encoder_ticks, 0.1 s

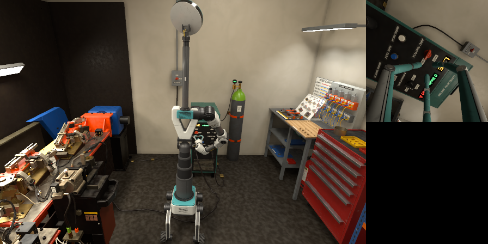R joints 30 31 -84 65 -78 -60 141, 662 -134 726, 100 5 0, 0 0 100, 34, tips 0 -24 199, 20 12 200, -20 11 200. Torso joints 359. Base. Camera -1671 -93 1830, 93 6 -36, 7 -100 0
2390,2397,1098,2790,1163,1365,3658,34,0,-24,199,20,12,200,-20,11,200,359,0,0,2048

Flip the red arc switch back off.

2454,2334,1087,2662,1171,1417,3712,34,0,-23,200,20,12,200,-21,11,200,359,0,0,2048
